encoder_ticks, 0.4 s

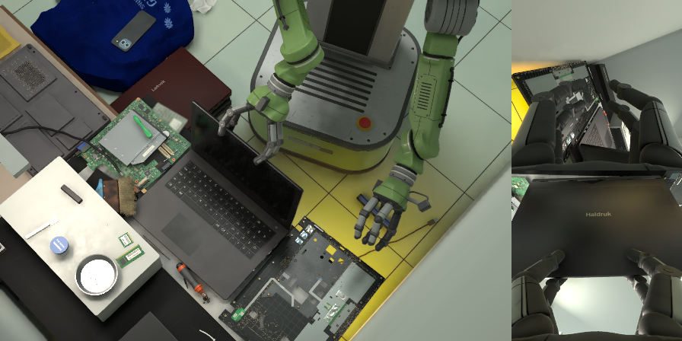R joints -32 -14 0 105 119 76 130, 473 -123 249, 69 -25 -68, 35 94 1, 91, tips 19 -55 146, 18 52 146, -18 51 146, -18 -55 146. L joints 13 -15 33 32 143 -36 19, 560 217 173, 95 -15 -29, 19 -45 87, 34, tips 18 25 147, 18 -25 147, -18 -25 147, -18 25 147. Torso joints 526. Camera 1100 86 1671, -37 -11 -92, -35 94 3
1687,1893,2044,3248,3402,2909,3531,91,19,-55,146,18,52,146,-18,51,146,-18,-55,146,2199,1880,2419,2406,3678,1643,2268,34,18,25,147,18,-25,147,-18,-25,147,-18,25,147,526

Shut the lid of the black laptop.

1718,1918,2035,3212,3423,2873,3525,89,18,-51,147,18,54,148,-18,55,146,-18,-52,147,2287,1910,2395,2320,3626,1445,2508,34,18,25,147,18,-25,147,-18,-25,147,-18,25,147,524
